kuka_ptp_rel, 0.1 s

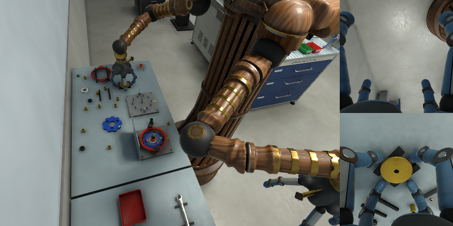R joints 85 65 -112 122 57 -87 -36, 479 -380 868, 0 0 -100, 20 98 0, 77, tips 0 -49 179, 48 0 178, 0 48 178, -48 0 178. L joints 16 74 82 126 -82 -106 -20, 211 687 1111, 0 0 -100, 50 -87 0, 195, tips 0 110 179, 110 0 179, 0 -110 179, -110 0 179. Torso joints 425. Base. Camera 744 600 1763, -37 -53 -77, -87 48 9

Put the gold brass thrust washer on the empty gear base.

R: PTP_REL {A1 0.05, A2 0.08, A3 0.08, A4 0.22, A5 0.08, A6 -0.12, A7 0.09}
R: GRIP(68.5)
R: SET_thumb({thumb_x 0.0, thumb_y 1.0, thumb_z 0.0})
R: SET_index({index_x -1.0, index_y 0.0, index_z -0.1})
R: SET_middle({middle_x 0.0, middle_y -1.0, middle_z -0.1})
R: SET_ring({ring_x 1.0, ring_y 0.0, ring_z -0.1})
